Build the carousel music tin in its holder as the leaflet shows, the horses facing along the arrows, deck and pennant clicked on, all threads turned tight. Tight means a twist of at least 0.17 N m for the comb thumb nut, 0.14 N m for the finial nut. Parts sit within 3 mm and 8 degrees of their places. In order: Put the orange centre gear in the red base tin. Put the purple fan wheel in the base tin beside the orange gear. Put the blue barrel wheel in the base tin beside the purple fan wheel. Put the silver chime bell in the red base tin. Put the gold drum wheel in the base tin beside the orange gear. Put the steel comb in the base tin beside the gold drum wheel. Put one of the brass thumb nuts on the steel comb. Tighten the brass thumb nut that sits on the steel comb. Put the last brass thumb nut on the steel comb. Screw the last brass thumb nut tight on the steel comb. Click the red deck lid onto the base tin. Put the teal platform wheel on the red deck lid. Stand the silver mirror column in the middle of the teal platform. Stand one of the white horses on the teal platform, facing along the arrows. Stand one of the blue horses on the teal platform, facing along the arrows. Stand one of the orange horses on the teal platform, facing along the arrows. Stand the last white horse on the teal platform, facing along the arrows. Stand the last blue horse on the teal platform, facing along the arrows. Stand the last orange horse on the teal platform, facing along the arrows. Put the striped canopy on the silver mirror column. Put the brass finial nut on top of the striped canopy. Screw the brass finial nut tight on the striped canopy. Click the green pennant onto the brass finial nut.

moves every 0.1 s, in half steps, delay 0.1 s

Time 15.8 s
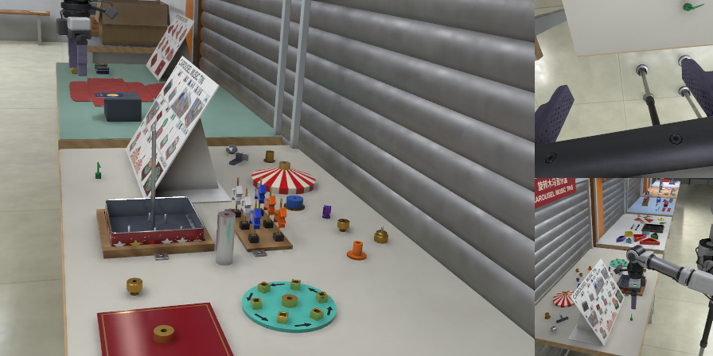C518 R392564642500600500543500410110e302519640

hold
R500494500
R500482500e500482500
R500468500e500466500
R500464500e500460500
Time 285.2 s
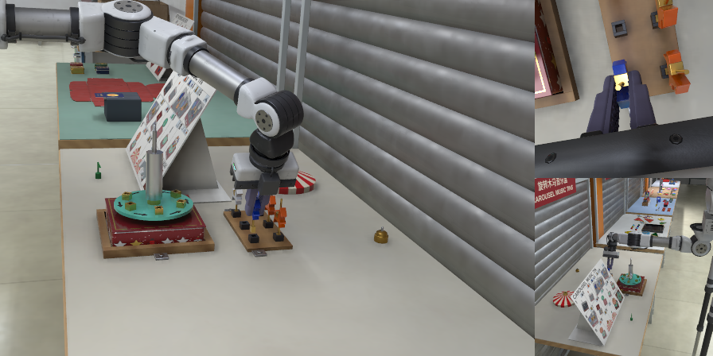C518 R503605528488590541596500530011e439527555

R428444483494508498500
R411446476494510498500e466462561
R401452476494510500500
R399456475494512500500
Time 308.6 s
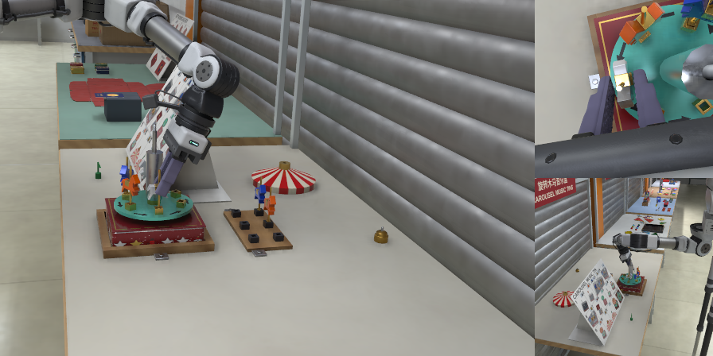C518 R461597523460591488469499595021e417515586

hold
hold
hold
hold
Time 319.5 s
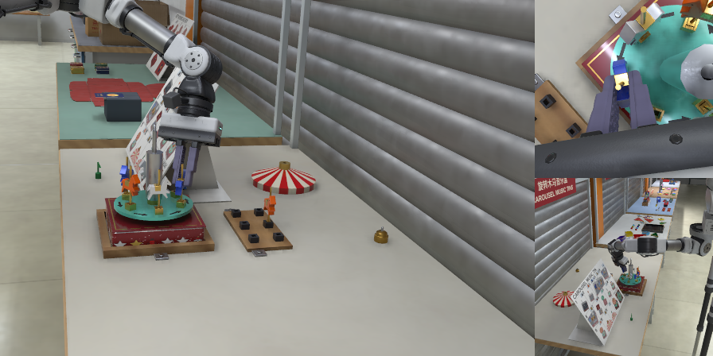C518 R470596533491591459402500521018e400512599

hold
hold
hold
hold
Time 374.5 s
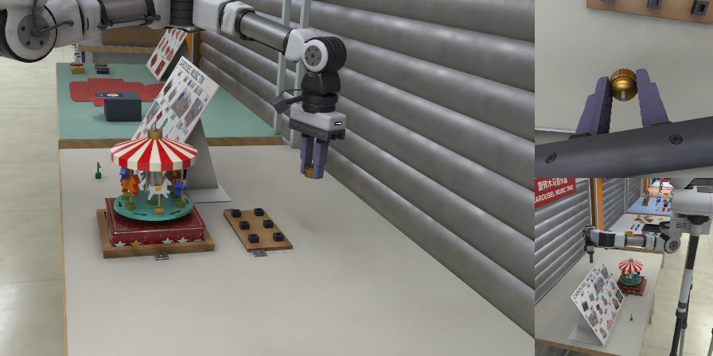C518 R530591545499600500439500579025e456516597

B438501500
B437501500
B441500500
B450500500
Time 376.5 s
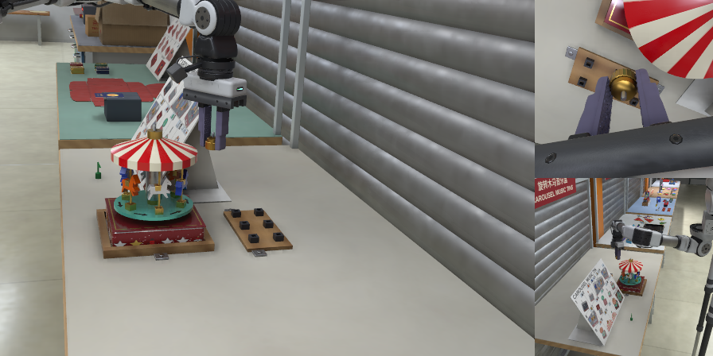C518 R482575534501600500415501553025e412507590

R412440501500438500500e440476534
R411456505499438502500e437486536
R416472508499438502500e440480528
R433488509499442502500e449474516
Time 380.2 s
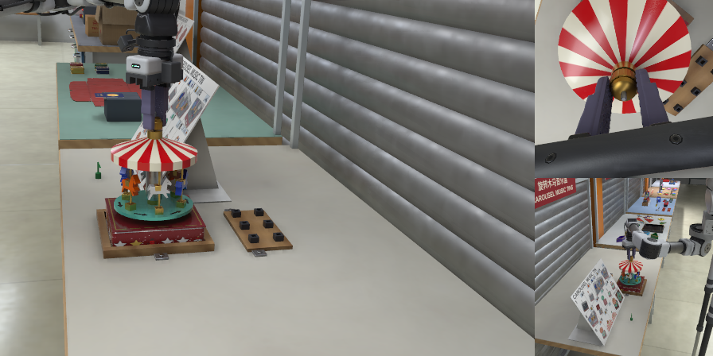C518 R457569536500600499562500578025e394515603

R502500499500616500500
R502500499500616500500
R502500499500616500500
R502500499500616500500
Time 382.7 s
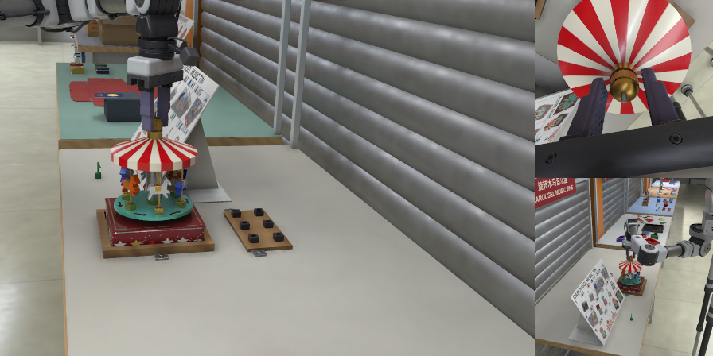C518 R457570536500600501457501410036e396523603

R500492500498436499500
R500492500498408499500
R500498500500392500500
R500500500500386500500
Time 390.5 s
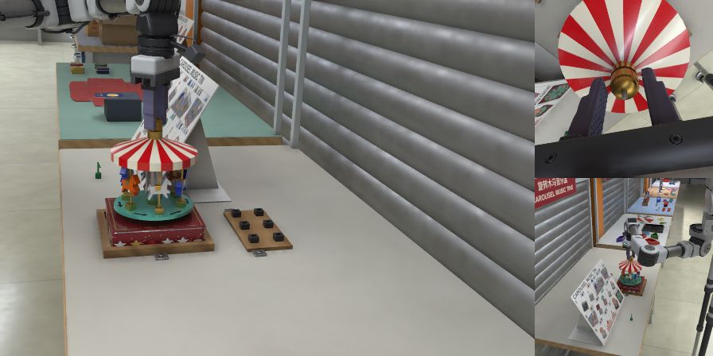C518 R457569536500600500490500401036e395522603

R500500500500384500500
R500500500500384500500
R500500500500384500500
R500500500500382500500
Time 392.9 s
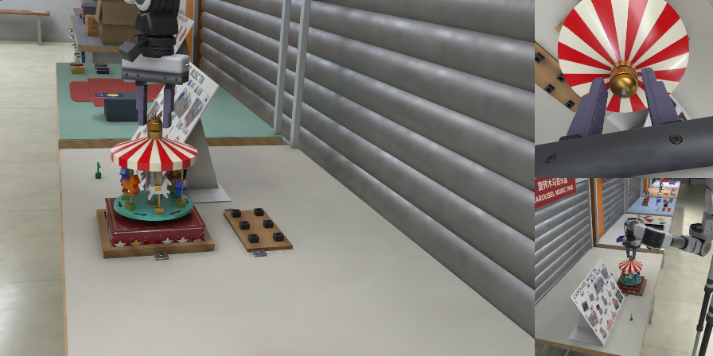C518 R457569536500600500400500500036e392499600

R500500500500458500500
hold
R500500500
hold
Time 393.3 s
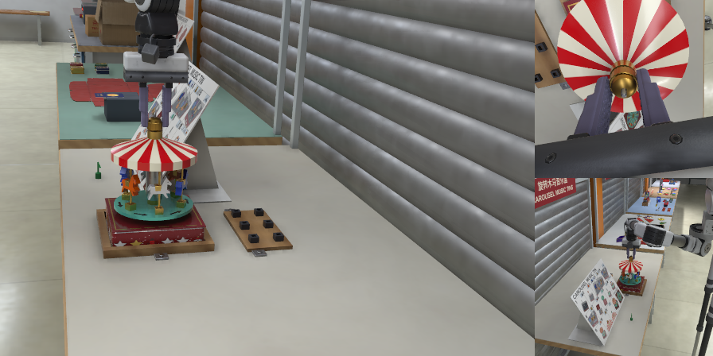C518 R457569536500600500404500473025e392498599

hold
R500500500500512500500
R502502501500542500500
R502504499500572500500
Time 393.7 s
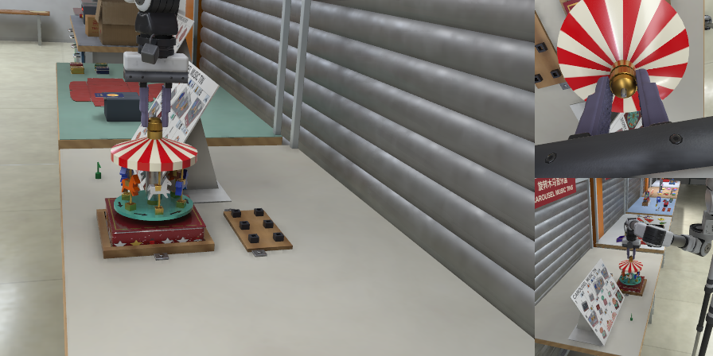C518 R457569536500600500403500476025e392498599

R502504499500598500500
R502504499500612500500
R501504498500618500500
R501504498500618500500
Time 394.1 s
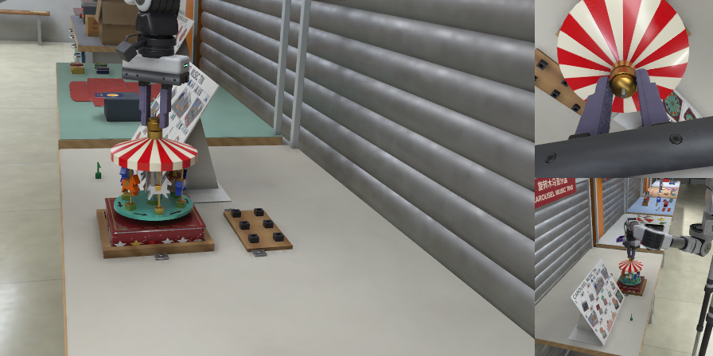C518 R457569536500600500406500535025e393503601

R501504498498618499500
R501504498498618499500
R501504498500618500500
R501504498500618500500
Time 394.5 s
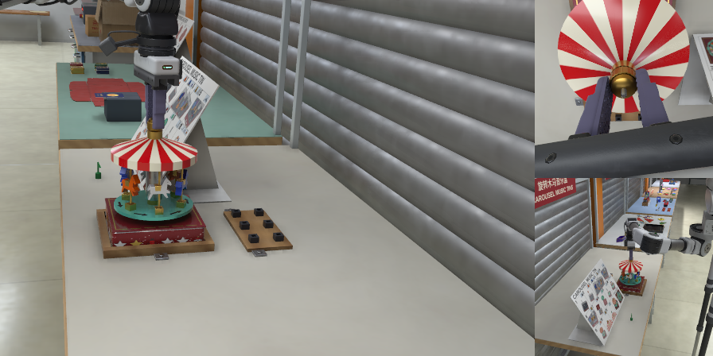C518 R457569536500600500461500592025e393508602

R500504500498618499500
R500504500498620499500
R500504500500620500500e505534504
R500504500500618500500
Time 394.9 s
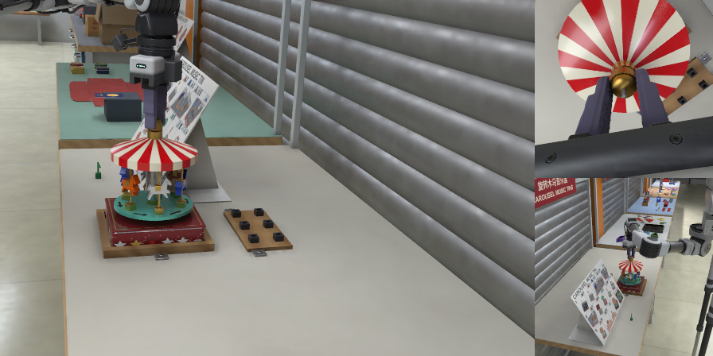C518 R457569536500600500539500592025e394513603

R500504500500618500500
R502504501500618500500
R502504501500618500500
R502504501500618500500
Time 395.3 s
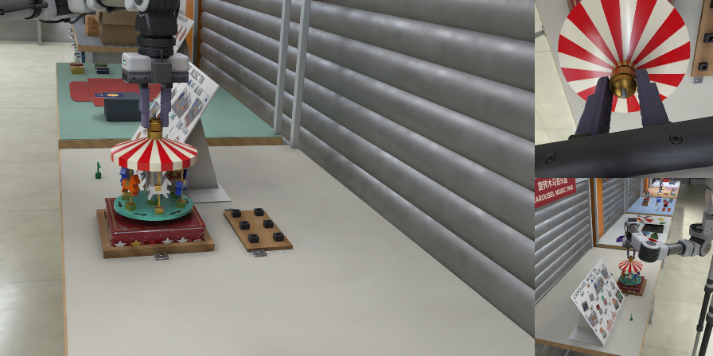C518 R457569536500600500597500525025e395519603

R502504501500618500500
R502504501500618500500
R502504501500618500500
R502504501500618500500
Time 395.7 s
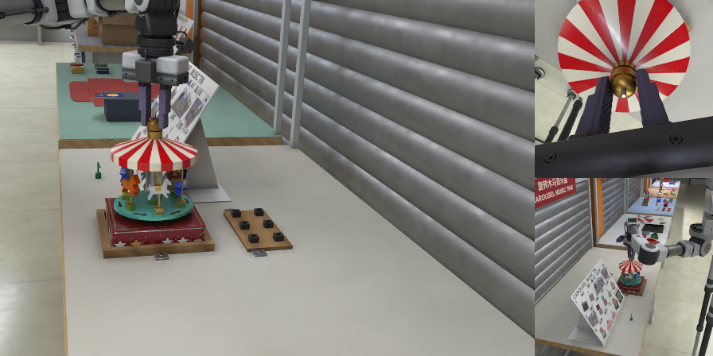C518 R457569536500600500590500457025e395521603

R502504501500618500500
R502504501500618500500
R502504501500618500500e501490498
R502504501500614500500e498482499
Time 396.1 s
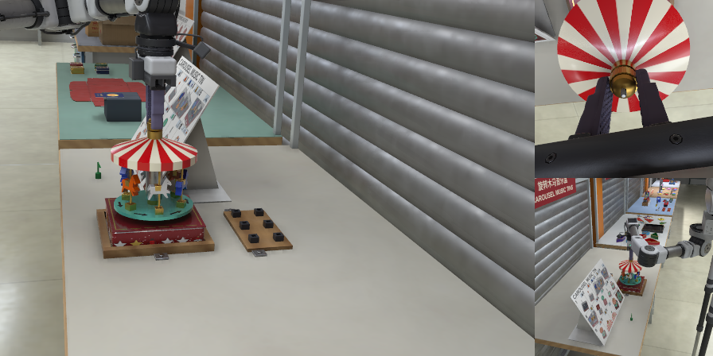C518 R456569536500600500531500405025e396524603

R502504499500602500500
R502504499500578500500
R502504499500542500500
hold
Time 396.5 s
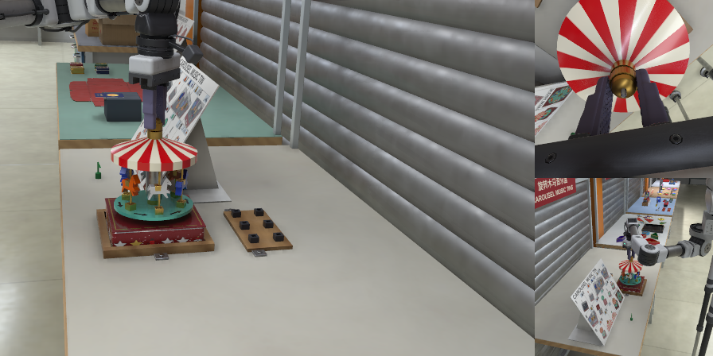C518 R456569536500600500463500407025e396523603

hold
R502504499500500500511
hold
hold
hold
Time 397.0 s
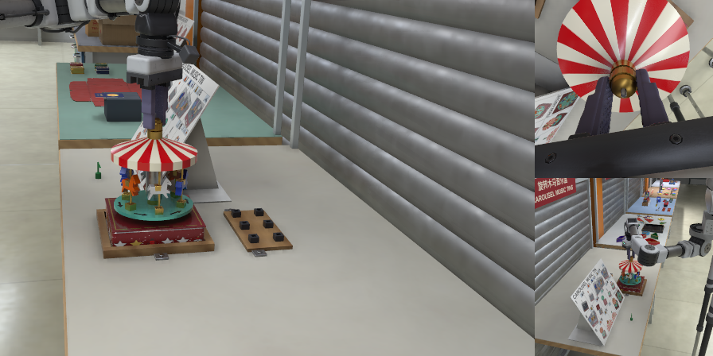C518 R456569536500600500458500409025e396523603

hold
hold
hold
R499498502500476500500
R499496502500444500500
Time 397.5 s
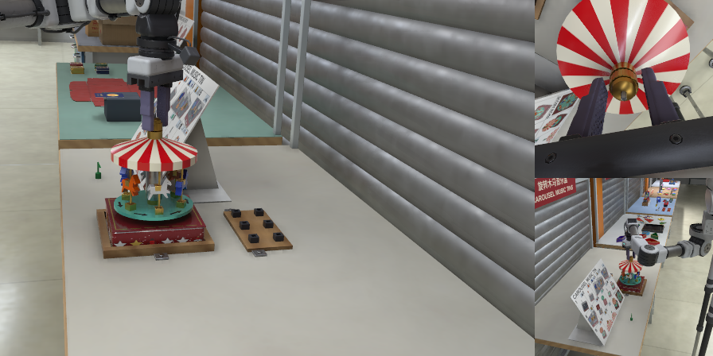C518 R457569536500600500458500409036e396523603

R500496500500412500500
R500498500500394500500
R500500500500386500500
R500500500500382500500
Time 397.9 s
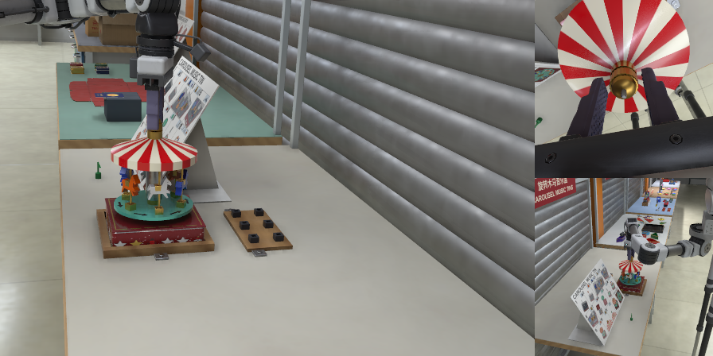C518 R457569536500600500509500400036e395520603

R500500500500382500500
R500500500500382500500
R500500500500384500500
R500500500500384500500
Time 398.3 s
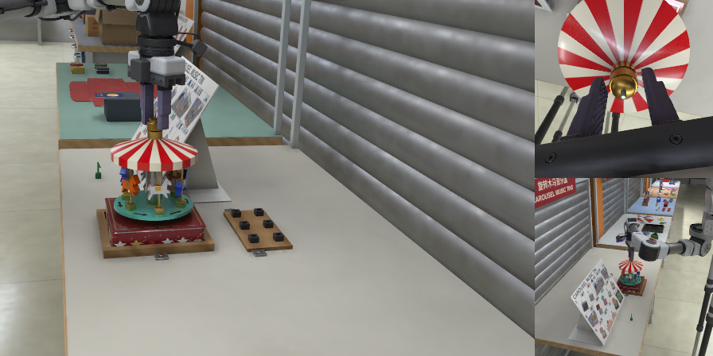C518 R457569536500600500578500438036e394516603

R500500500500384500500e496484499
R500500500500382500500
R500500500500382500500
R500500500500382500500
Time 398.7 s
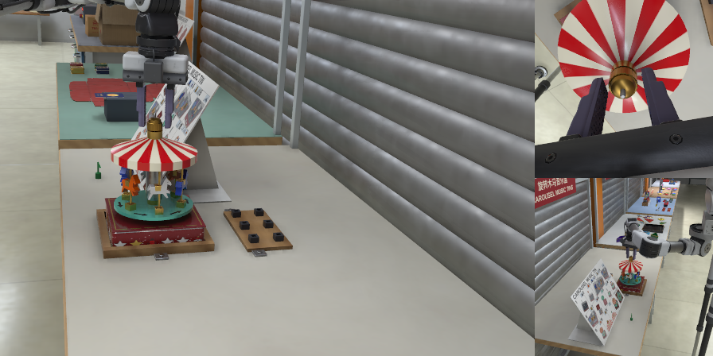C518 R457569536500600500599500513036e394512602

R500500500500384500500
R498500499500384500500
R500500500500382500500
R500500500500382500500e495474494
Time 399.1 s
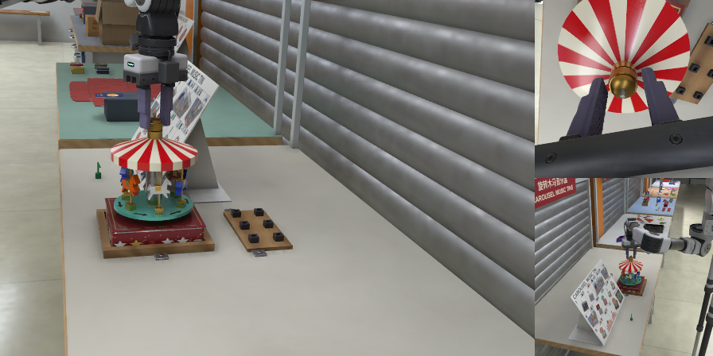C518 R457569536500600500559500581036e393506601

R500500500500382500500
R500500500500384500500
R500500500500384500500e499492498
R500500500500382500500e499506502
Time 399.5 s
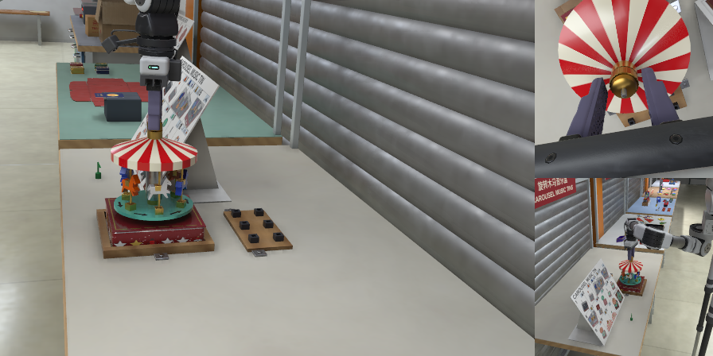C518 R457569536500600500482500598036e392500600

R500500500500382500500
R499500502502384501500e500500500
R500500500502384501500e501504502
R500500500500384500500
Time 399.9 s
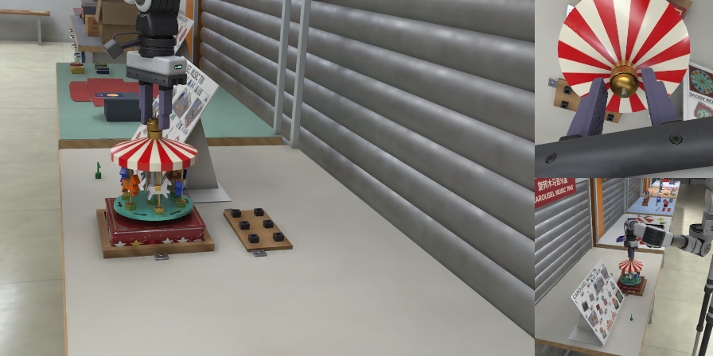C518 R457569536500600500416500555036e392499600

R500500500500394500500
R500500500500408500464e496476493
R500500500500440500500
hold
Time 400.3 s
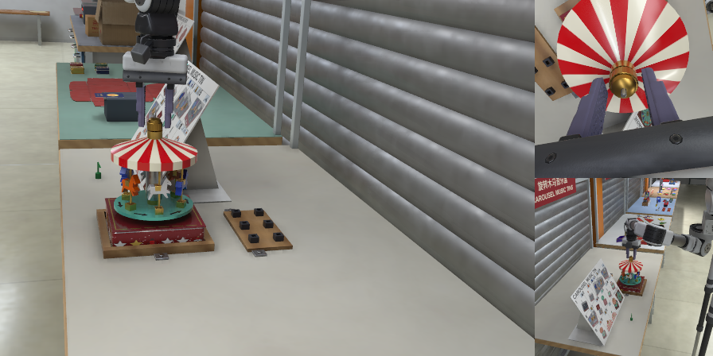C518 R457569536500600500401500485036e391496599

R500500500500494500500
hold
hold
R500500500500504500500
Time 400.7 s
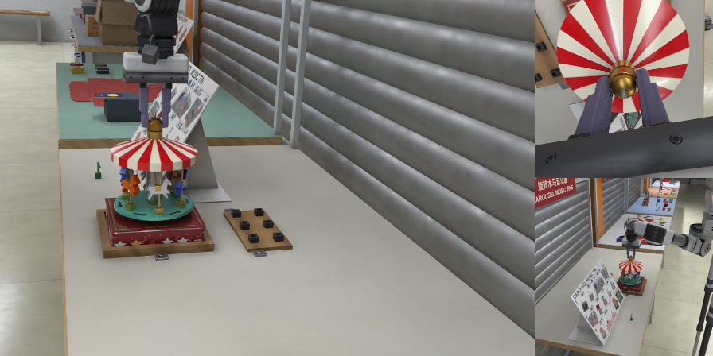C518 R457569536500600500404500473025e391496599

R500502500500526500500
R502504499500558500500
R502504499500588500500
R502504499500606500500
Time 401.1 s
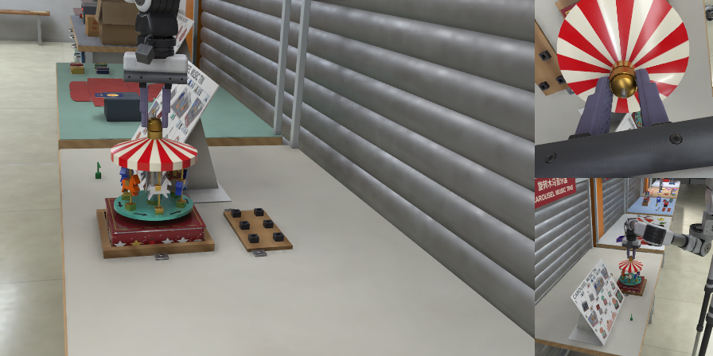C518 R457569536500600500400500491025e392497599

R501504498500616500500
R501504498500618500500
R501504498500618500500
R501504498498618499500
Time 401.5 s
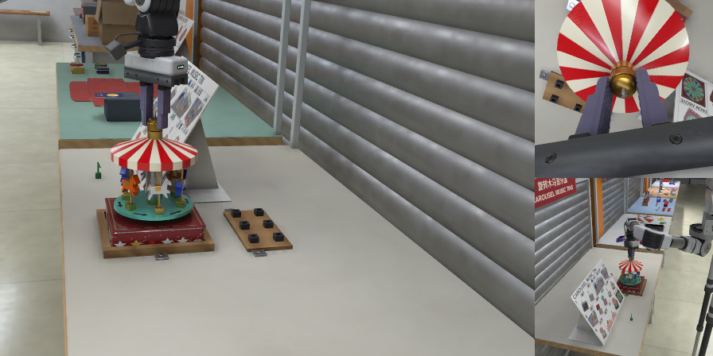C518 R457569536500600500421500561025e393503601

R501504498498620499500
R501504498500620500500
R501504498500620500500
R500504500500618500500e505536506
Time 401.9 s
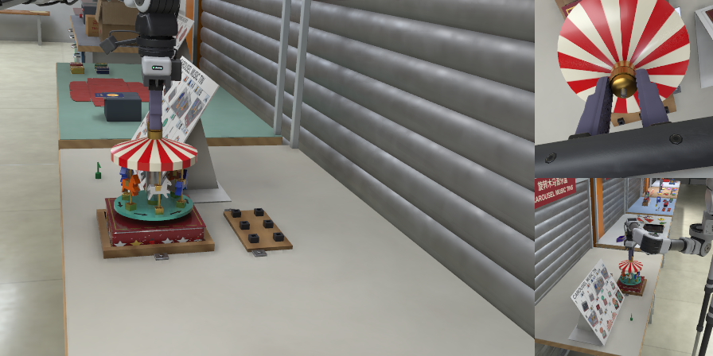C518 R457569536500600500490500599025e393508602

R500504500500618500500
R500504500500618500500
R500504500500620500500
R502504501500620500500
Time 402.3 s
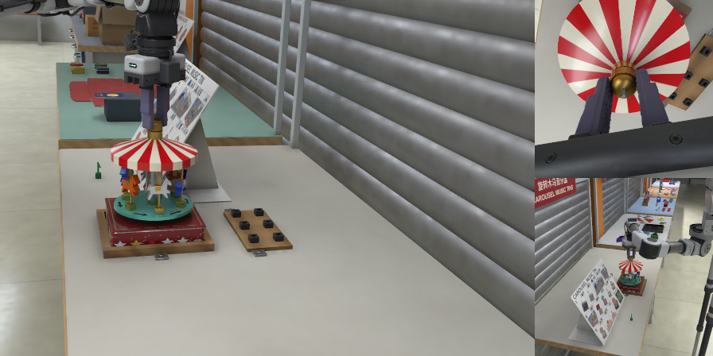C518 R457569536501600500565499576025e394514603

R502504501500618500500
R502504501500618500500
R502504501500618500500
R502504501500618500500
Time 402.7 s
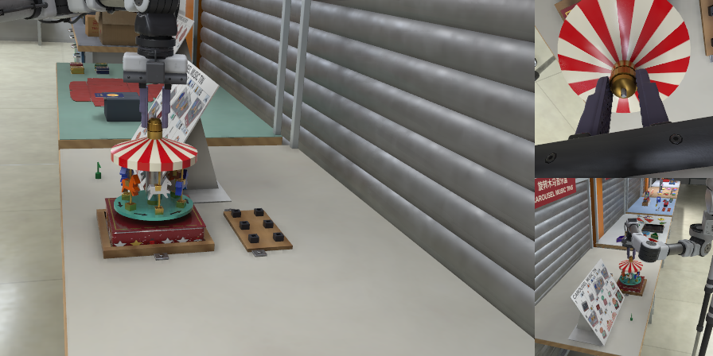C518 R457569536501600500600499506025e395518603

R502504501500618500500
R502504501500620500500
R502504501500620500500
R502504501500618500500
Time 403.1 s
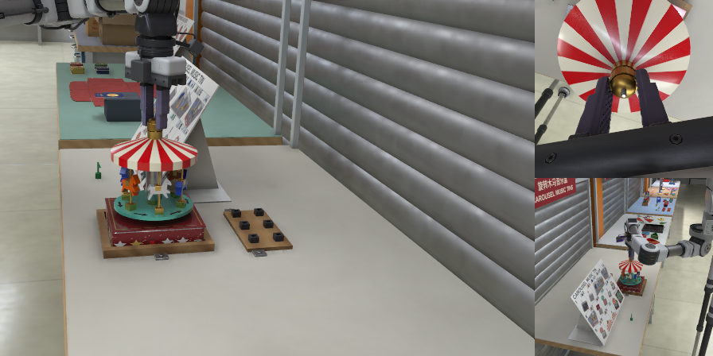C518 R456569536500600500573499432025e395522603

R502504501500618500500
R502504501500618500500
R502504499500608500500
R502504499500592500500
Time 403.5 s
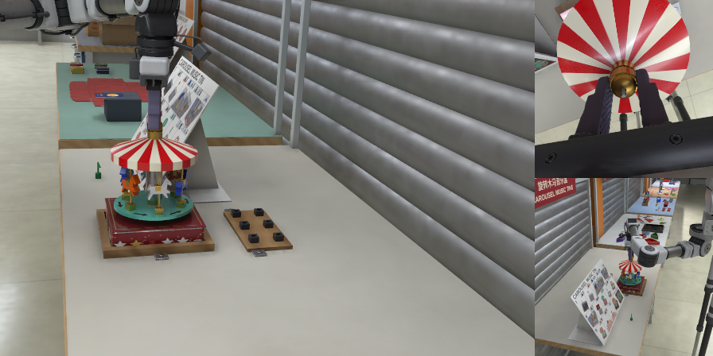C518 R456569536500600500501500400025e396524603

R502504499500560500500
R502504499500528500500
hold
hold
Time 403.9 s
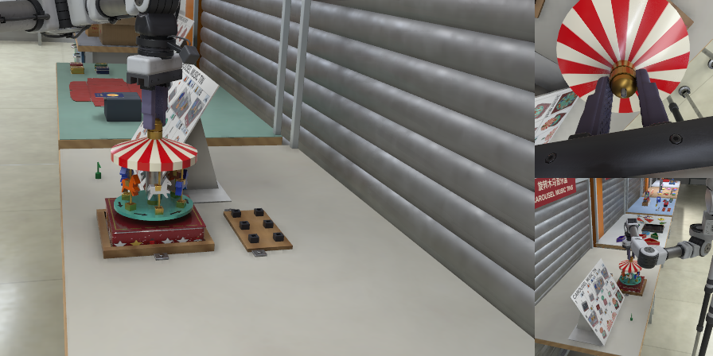C518 R456569536500600500458500409025e396526603

R502504499501500498511
hold
hold
R502502499
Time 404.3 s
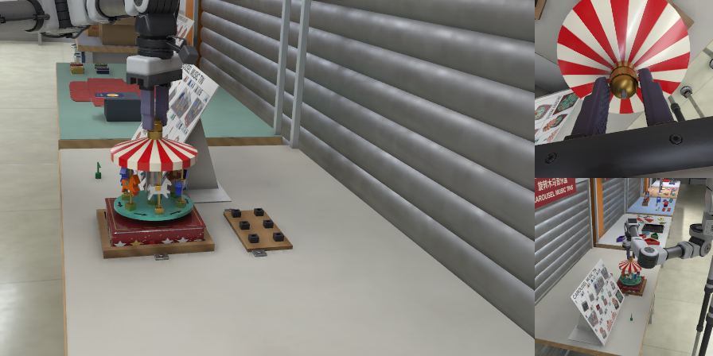C518 R457570536501600500457500410036e396526603

R500498500500498500500
R499496502500476500500e498484499
R499496502499446502500e494458500
R499498502499416502500
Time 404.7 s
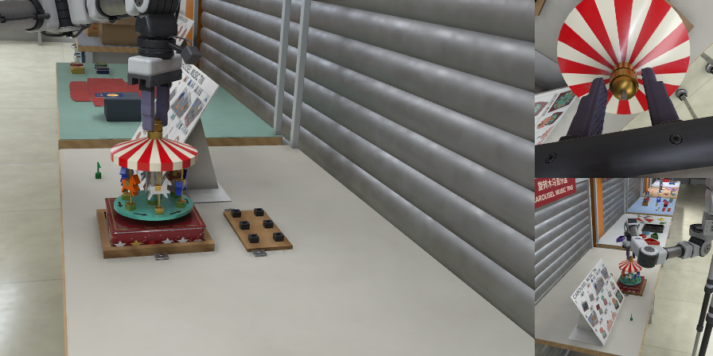C518 R457569536501600500467500406036e396525603

R500498500500398500500
R498500499500390500500
R500500500500386500500
R500502500500386500500
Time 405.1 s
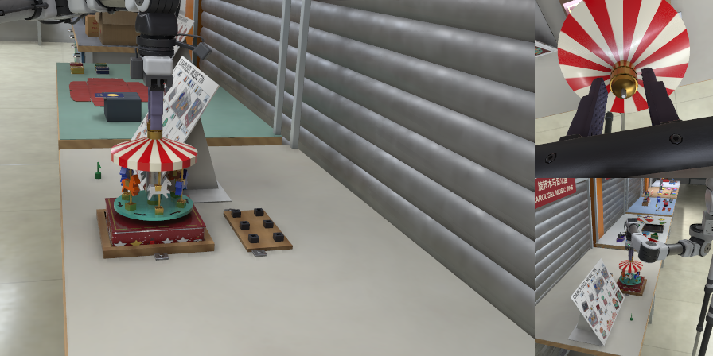C518 R457569536500600500535500406036e395518603

R500500500500386500500
R500500500500388500500
R500500500500388500500
R500500500500386500500
